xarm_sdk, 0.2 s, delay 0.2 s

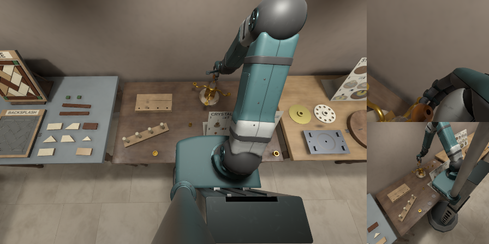R 584 -27 268, -1 0 -100, 100 -8 -1, 27, tips 14 23 124, 24 65 125, 6 65 125. Base. Head 0 69. Camera -4 173 988, 36 0 -93, 0 -100 0
arm.set_servo_cartesian([583.8, -27.1, 267.7, -179.6, 0.0, 85.4])
arm.set_gripper_position(239)
arm.move_thumb(14.4, 23.4, 124.5)
arm.move_index(23.7, 65.4, 125.4)
arm.move_middle(6.2, 65.4, 125.2)
base.move(0.0, 0.0, 0.0)
head.move(0.0, 68.7)

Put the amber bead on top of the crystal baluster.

arm.set_servo_cartesian([583.5, -26.9, 246.2, -179.6, -0.1, 85.4])
arm.set_gripper_position(112)
arm.move_thumb(15.4, 40.4, 120.5)
arm.move_index(22.3, 55.8, 122.6)
arm.move_middle(5.6, 58.0, 122.3)
base.move(0.1, 0.0, 0.0)
head.move(0.0, 68.6)
